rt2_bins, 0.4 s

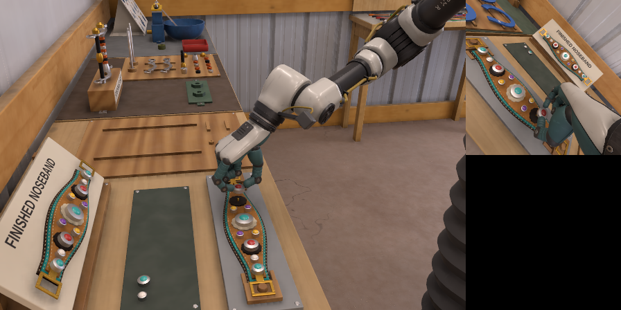R 367 -422 41, 3 0 -100, 99 -10 3, 11, tips 17 27 107, 18 63 108, 7 44 64, -10 43 57, -22 41 52. Base. Camera 749 207 498, -45 -77 -46, -86 51 0

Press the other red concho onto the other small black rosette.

0 128 128 117 128 128 128 255 128 128 128 128 128 128 128 128 128 128 128 128 128 128 128 128 128 128
